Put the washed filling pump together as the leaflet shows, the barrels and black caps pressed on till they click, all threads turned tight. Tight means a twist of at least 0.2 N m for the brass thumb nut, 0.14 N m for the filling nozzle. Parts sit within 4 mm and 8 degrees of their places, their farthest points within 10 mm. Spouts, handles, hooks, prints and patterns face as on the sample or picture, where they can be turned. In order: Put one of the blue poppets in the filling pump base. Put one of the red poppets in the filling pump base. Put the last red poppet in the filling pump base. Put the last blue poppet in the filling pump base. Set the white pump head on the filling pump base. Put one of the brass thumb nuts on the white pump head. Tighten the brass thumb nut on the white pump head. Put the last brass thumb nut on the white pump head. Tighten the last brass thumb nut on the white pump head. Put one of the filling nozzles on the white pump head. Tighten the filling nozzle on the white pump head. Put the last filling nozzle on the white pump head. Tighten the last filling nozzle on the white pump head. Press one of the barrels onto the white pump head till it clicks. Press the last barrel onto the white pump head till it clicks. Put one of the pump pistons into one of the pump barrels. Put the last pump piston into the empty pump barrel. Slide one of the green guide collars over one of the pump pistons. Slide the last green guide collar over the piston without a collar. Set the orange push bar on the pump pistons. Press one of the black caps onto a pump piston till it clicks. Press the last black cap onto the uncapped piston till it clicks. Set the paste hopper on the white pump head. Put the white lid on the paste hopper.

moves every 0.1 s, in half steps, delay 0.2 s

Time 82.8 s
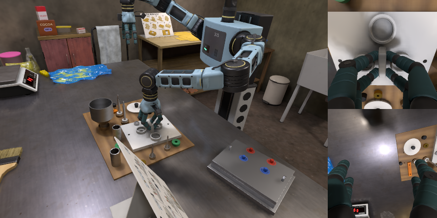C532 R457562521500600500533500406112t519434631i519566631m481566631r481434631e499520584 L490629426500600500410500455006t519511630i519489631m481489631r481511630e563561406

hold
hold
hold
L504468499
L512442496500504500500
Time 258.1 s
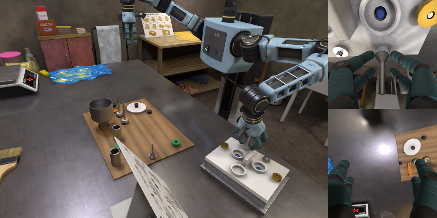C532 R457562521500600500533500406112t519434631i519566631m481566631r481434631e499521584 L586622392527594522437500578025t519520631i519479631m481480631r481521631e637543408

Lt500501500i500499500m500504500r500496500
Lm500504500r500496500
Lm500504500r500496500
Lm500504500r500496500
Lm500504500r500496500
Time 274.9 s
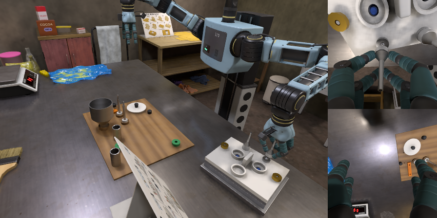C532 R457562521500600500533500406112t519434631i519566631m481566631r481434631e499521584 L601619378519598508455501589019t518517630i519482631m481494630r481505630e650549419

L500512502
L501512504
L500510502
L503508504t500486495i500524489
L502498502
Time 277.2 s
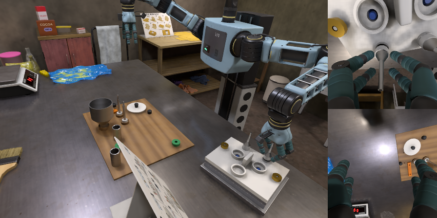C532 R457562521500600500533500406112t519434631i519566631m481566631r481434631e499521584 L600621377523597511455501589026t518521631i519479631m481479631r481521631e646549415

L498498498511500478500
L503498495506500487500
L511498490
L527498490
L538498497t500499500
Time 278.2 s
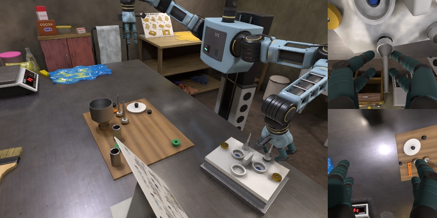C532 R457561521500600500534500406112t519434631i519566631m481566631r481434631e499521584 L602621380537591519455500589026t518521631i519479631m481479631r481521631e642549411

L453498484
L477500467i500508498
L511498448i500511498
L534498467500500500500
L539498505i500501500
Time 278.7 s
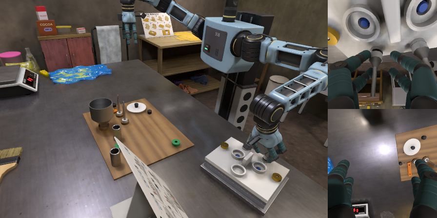C532 R457562521500600500533500406112t519434631i519566631m481566631r481434631e499521584 L595621376537591519454500589029t518521631i519477631m481479631r481521631e636550406

L545500520e533498524
L551500519t499497500e534496526
L527500535t499494499e525494521
L491500556t500492499e512494511
L469500537t500496499i500499500e491504493
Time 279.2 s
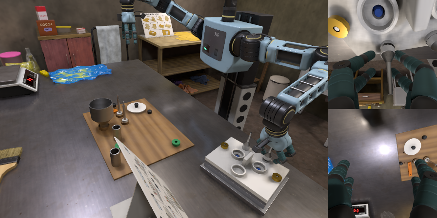C532 R457562522500600500533500406112t519434631i519566631m481566631r481434631e499521584 L603621376537591519454500589030t518525632i519480631m481479631r481521631e642549411

L464498501t501500500
L458498486t500501500
L454498486i500504499
L478498469
L511498448i500511498
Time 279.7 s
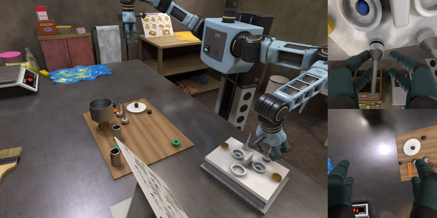C532 R457562521500600500534500406112t519434631i519566631m481566631r481434631e499522584 L597621378538591520454500589033t519520631i519471632m481479631r481521631e638550408

L534498467
L539498503i500502500
L545500520i500499500
L551500519e534494526
L527500537t499494499e527498521
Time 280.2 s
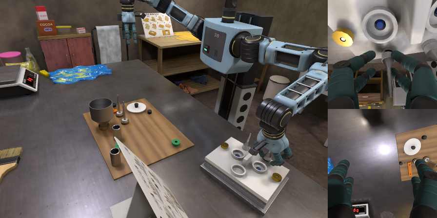C532 R457562521500600500533500406112t519434631i519566631m481566631r481434631e499521584 L599621374537591520454499589028t519525631i519480631m481479631r481521631e638549409

L493500555t500492499e516502512
L469500537t500496499
L464500501t500500501
L458498486t500502500
L454500486
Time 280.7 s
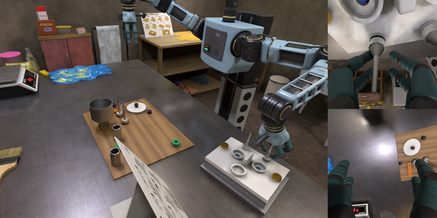C532 R457562521500600500534500406112t519434631i519566631m481566631r481434631e499521584 L601621381538591519454500589026t518519631i519477631m481479631r481521631e641549410

L477500467i500508499
L511498448i500511498
L534496467
L539498505i500501499
L545498520i500499500
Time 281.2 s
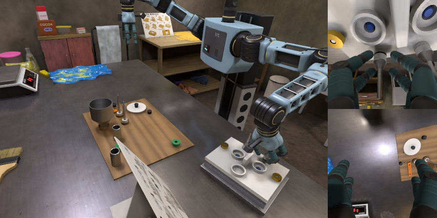C532 R457562521500600500533500406112t519434631i519566631m481566631r481434631e499521584 L596621373538591520454500589026t518521631i519479631m481479631r481521631e636550407

L551500519t499497500e534494526
L527500535t499494499e527502521
L491500556t500492499e516504512
L469500537
L464500501t500500501
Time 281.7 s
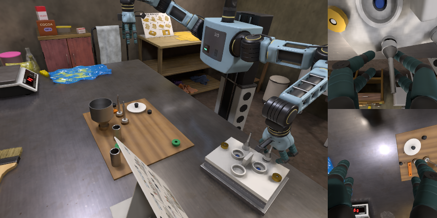C532 R457561521500600500534500406112t519434631i519566631m481566631r481434631e499521584 L604621378537591519454500589026t518522631i519480631m481479631r481521631e642549411

L458498486t500501500
L452498486
L478500469t500501500i500507499
L511498448i500511498
L534498467i500507499
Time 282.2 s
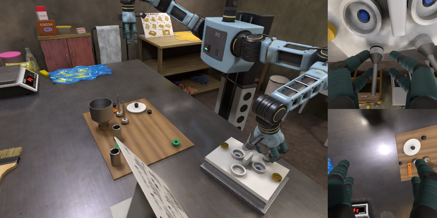C532 R457562521500600500533500406112t519434631i519566631m481566631r481434631e499521584 L595621377538591520454500589030t519521631i519474632m481479631r481521631e636550407

L535498505i500502500
L522498529i500499500
L512500531
Lt499496499
L499500508
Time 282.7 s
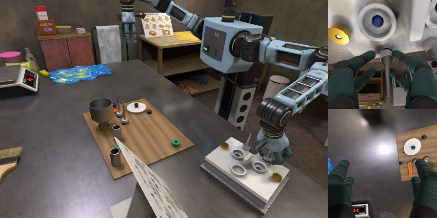C532 R457562521500600500533500406112t519434631i519566631m481566631r481434631e499521584 L600621376537591519454500589027t519523632i519480631m481479631r481521631e639549409

Lt500499500
hold
Lt500501500
hold
L505496495
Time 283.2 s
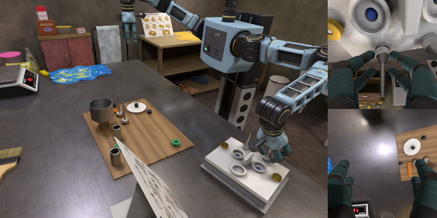C532 R457562521500600500534500406112t519434631i519566631m481566631r481434631e499521584 L599622377537591519454500589025t518521631i519479631m481479631r481521631e639549409

L511496490
L525496489
L536498497e518502514
L520498528t500496499
L491498556t500493499
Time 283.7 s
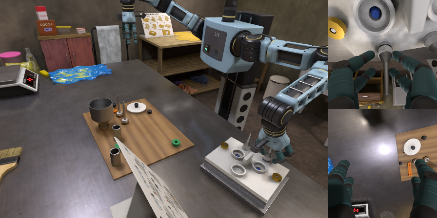C532 R457562521500600500533500406112t519434631i519566631m481566631r481434631e499521584 L602621375537591520454500589031t518526632i519479631m481479631r481521631e640549410

L469498539
L464498501t500499500
L458500486t500501500i500501500
L452500486i500505499
L477500467i500509498
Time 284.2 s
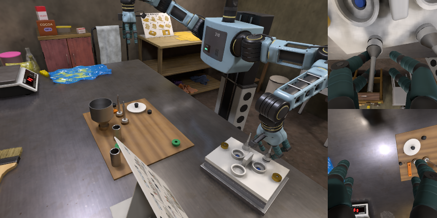C532 R457561521500600500534500406112t519434631i519566631m481566631r481434631e499521584 L600621380538591519454500589031t518520631i519473632m481479631r481521631e639549409

L511498448i500511498
L534496467
L539498505i500501500e524500517
L545498520
L551500517
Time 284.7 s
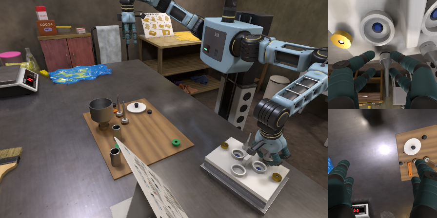C532 R457562521500600500533500406112t519434631i519566631m481566631r481434631e499521584 L598621373537591520454499589026t519523631i519481631m481479631r481521631e637550407

L527500535t500494499i500499500
L491500556t500492499
L467500539
L462498501t500500501
L458498486t500502500
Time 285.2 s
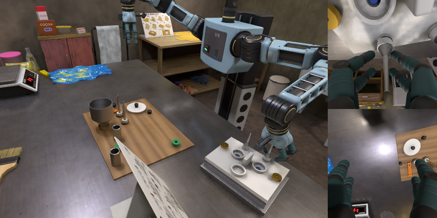C532 R458561521500600500534500406112t519434631i519566631m481566631r481434631e499521584 L602621381537591519454500589025t519519631i519478631m481479631r481521631e642548411

L454498486
L478500469i500508499
L511498448i500511498
L534498467e506506503
L539498503i500502499
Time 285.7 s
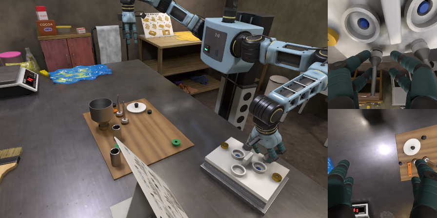C532 R457562521500600500533500406112t519434631i519566631m481566631r481434631e499521584 L596621374538590520454500589027t519521631i519478631m481479631r481521631e635550406

L543498520i500499500
L551500519t499497500
L527500537t499494499
L491500556t499492499
L467500537
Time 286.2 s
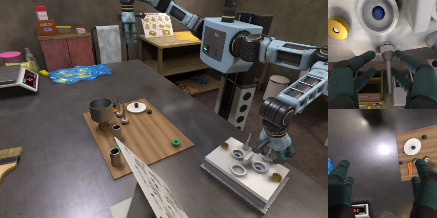C532 R457562522500600500533500406112t519434631i519566631m481566631r481434631e499521584 L604621376537591519454500589028t519523631i519480631m481479631r481521631e641549411

L464498501t500499500
L458498486t500501500
L454500486
L478500469i500508498
L511498448i500511498
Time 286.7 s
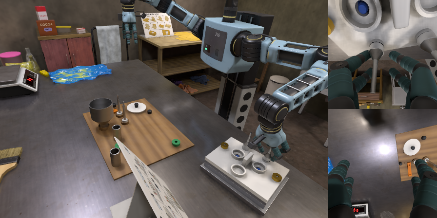C532 R457562521500600500534500406112t519434631i519566631m481566631r481434631e499521584 L598621379538591520454500589033t518520631i519471632m481479631r481521631e637550408

L534496467e505502503
L539498503i500502500e524500517
L545498520i500499500
L551500519
L527500537
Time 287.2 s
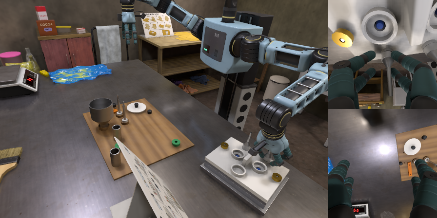C532 R457562521500600500533500406112t519434631i519566631m481566631r481434631e499521584 L599621374537591520454499589028t519524631i519481631m481479631r481521631e638550409

L491502556t500493499
L469500537
L464498501t500499500
L458498486t500501500i500501500
L452498486
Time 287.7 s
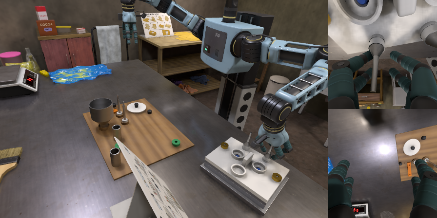C532 R457562521500600500534500406112t519434631i519566631m481566631r481434631e499521584 L600622380538591519454500589029t518520631i519475632m481479631r481521631e641549410

L477498467i500508499
L511498448i500511498e484510488
L534498467
L535498505i500502499
L520498530i500499500
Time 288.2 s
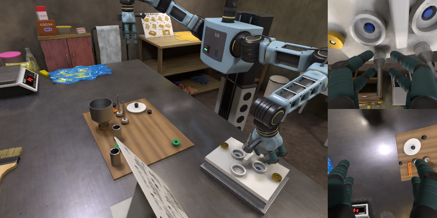C532 R457562521500600500533500406112t519434631i519566631m481566631r481434631e499521584 L596622373538591520454500589026t518521631i519479631m481479631r481521631e636551406

L510500531
Lt499497500
Lt500498500
hold
Lt501500500
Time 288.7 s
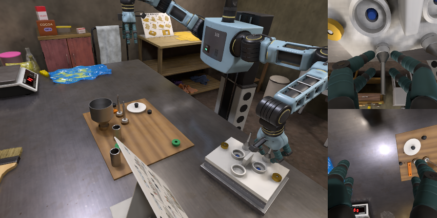C532 R457561521500600500534500406112t519434631i519566631m481566631r481434631e499521584 L600622377537591519454500589025t518521631i519479631m481479631r481521631e639550409

Lt500501500
hold
L501498504500494500500
L501498504500490500500
L501498504500486500500
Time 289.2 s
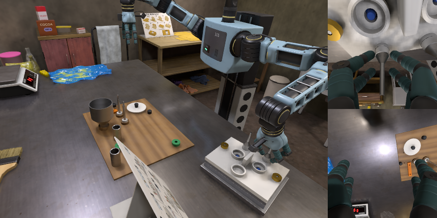C532 R457562521500600500533500406112t519434631i519566631m481566631r481434631e499521584 L599622377537591520453500589026t519521631i519479631m481479631r481521631e639550409

L501498504500486500500
hold
L500498502500494500500
hold
hold
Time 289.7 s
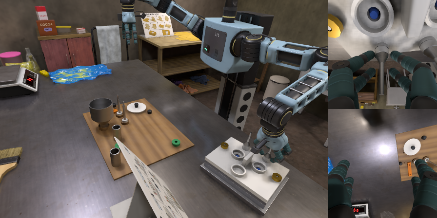C532 R457562521500600500533500406112t519434631i519566631m481566631r481434631e499521584 L599622377536591523446500584026t518522631i519479631m481479631r481521631e639550408

hold
L503498504498502500500
Lt500495500i500504500m500504500r500496500
hold
L500498502500502500500t500495500i500504500m500504500r500496500
Lt500500499i500499500m500504500r500496500
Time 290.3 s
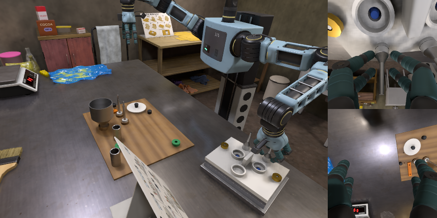C532 R457562521500600500533500406112t519434631i519566631m481566631r481434631e499521584 L599622377536591522446500584023t518519631i519480631m481481631r481519631e639550409

Lm500504501r500496501
Lm500504501r500496501
Lt500501500m500505500r500495500
Lm500506500r500494500
Lm500506500r500494500
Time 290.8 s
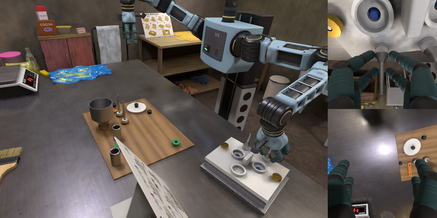C532 R457562521500600500533500406112t519434631i519566631m481566631r481434631e499521584 L599622377536591522447500585024t519519630i519479631m481486632r481513631e639550409

Lm500506500r500495500
Li500501499m500502499r500499499
Lt500488496i500520493m500518490r500482490
Lt500476489i500536481m500533476r500467476
Lt500470483i500545469m500540464r500460464
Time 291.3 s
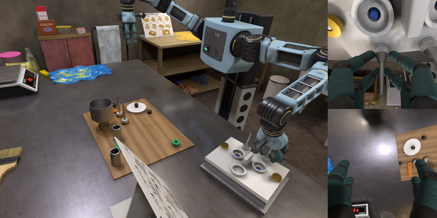C532 R457562521500600500533500406112t519434631i519566631m481566631r481434631e499521584 L599622377536591522447500585023t519519631i519480631m481493631r481507631e639550409

L500498502500502500500m500539465r500461465
L502498502500514500500r500461466
L502498500500530500500
L502498500500540500500
L502498498500544500500
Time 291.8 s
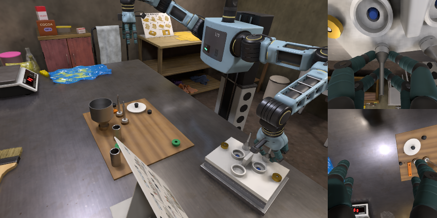C532 R457562521500600500533500406112t519434631i519566631m481566631r481434631e499521584 L599622377538591520453500588017t519516629i519482630m481495630r481505629e639549409

L502498498500546502500e505502503
L502498498500544502500
L502498498500536500500
L500498500500524500500
L500498500500518500500
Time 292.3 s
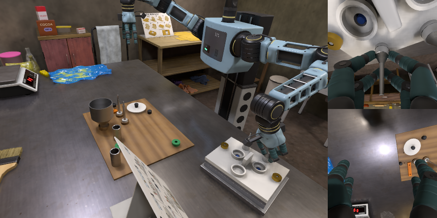C532 R457562521500600500534500406112t519434631i519566631m481566631r481434631e499521584 L600622376542591507484500599018t519516629i519482630m481495630r481505629e640549409

L500498500500516500500
L500498500500516500500
L500498500500516500500
L500498500500516502500
L500498502500500500500
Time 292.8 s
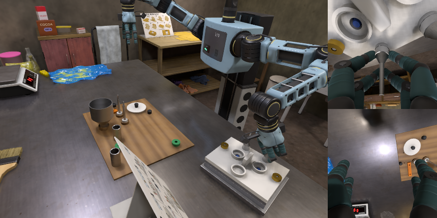C532 R457562521500600500534500406112t519434631i519566631m481566631r481434631e499521584 L600622375543590501498500600018t519516629i519482630m481495630r481505629e640548410

hold
hold
hold
hold
L500498502500496500500t499475487i501541473m500536470r500464470
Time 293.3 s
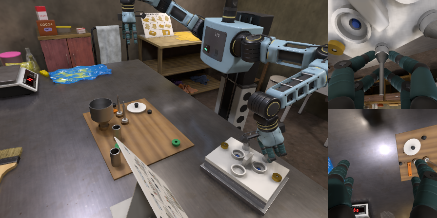C532 R457562521500600500533500406112t519434631i519566631m481566631r481434631e499521584 L600622375543590501497500600018t519516629i519482630m481495630r481505629e640548410

L500498502500494500500t500488495i500521491m500519489r500481489
Lt500501500i500499500m500499500r500501500
Lt500502500i500497500m500497500r500503500
Lt500504500i500496500m500496500r500504500
Lt500508500i500492500m500485500r500515500
Lt499510501m500485501r500515501
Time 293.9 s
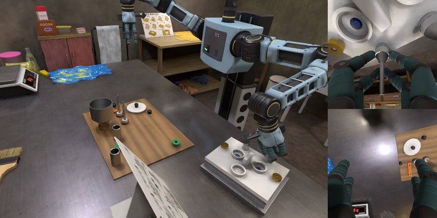C532 R457562521500600500533500406112t519434631i519566631m481566631r481434631e499521584 L600622375543590503494500600024t519519630i519479631m481492630r481508630e640548410

Lt499504501i500498500m500487500
Lt500499501m500493500r500507500
Li500502500r500503500
L503500504r500502500
Lt500499500
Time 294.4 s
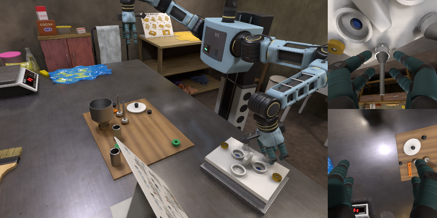C532 R457562521500600500533500406112t519434631i519566631m481566631r481434631e499521584 L600622375543590503494500600034t519525631i519475631m481477631r481523631e640548410

hold
L502498502
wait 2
L500472502
L501442504
L503408504
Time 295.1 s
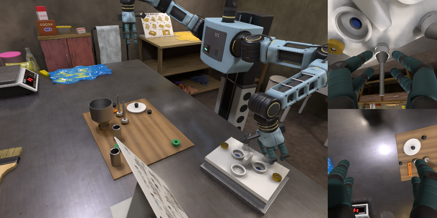C532 R457562521500600500533500406112t519434631i519566631m481566631r481434631e499521584 L600622375543590503494500600033t519524631i519475631m481476631r481524631e640548410

L503392504e510470513
L503394504e506460511
L500410502e497456506
L500444502e497468505
L500474502e496486501
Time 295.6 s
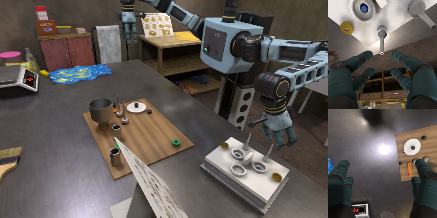C532 R457562521500600500533500406112t519434631i519566631m481566631r481434631e499521584 L600600376542591502494500600033t519524631i519475631m481476631r481524631e643542413

hold
hold
hold
hold
B506495500
B516486500
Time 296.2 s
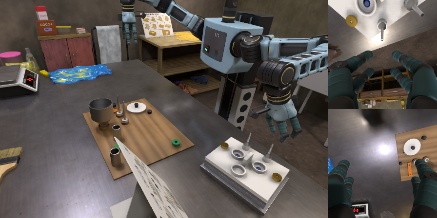C532 R457562521500600500533500406112t519434631i519566631m481566631r481434631e499521584 L600597375543590503494500600033t519524631i519475631m481476631r481524631e642540413

L497496505 B527476501
B535468501
B542462501
L496498503 B545460500
B545460500
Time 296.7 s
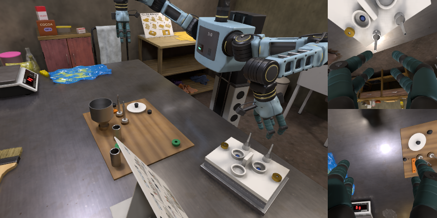C532 R439562529500600500534500406112t519434631i519566631m481566631r481434631e481522592 L582597383543590503494500600033t519524631i519475631m481476631r481524631e624540421

B541463501
B534469501
B526477500
B515486500
hold
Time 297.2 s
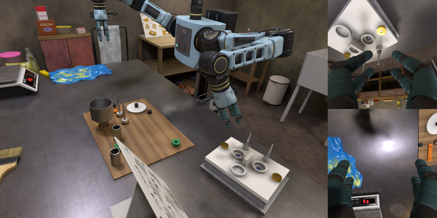C532 R413562539500600500534500406112t519434631i519566631m481566631r481434631e456521602 L556596394543590503494500600033t519524631i519475631m481476631r481524631e600540431

hold
hold
hold
hold
hold
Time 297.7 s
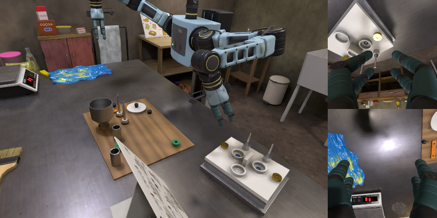C532 R413561539500600500534500406112t519434631i519566631m481566631r481434631e454521602 L557597394542591503493500600033t519524631i519475631m481476631r481524631e598540432

hold
hold
hold
hold
hold
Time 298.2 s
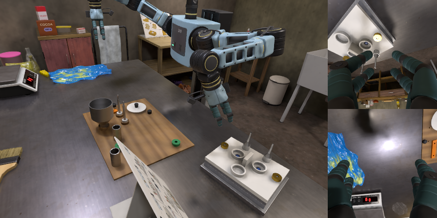C532 R412562539500600500534500406112t519434631i519566631m481566631r481434631e454521602 L556597394543590503493500600033t519524631i519475631m481476631r481524631e598540432

hold
Le502514498
Le503530495
Le503542494
Le503546494
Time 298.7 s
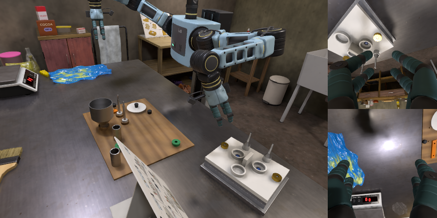C532 R412562539500600500534500406112t519434631i519566631m481566631r481434631e454521602 L556597394543590503493500600033t519524631i519475631m481476631r481524631e598542432

hold
hold
hold
hold
L482500500500492502500t500508500i500492500m500492500r500509500
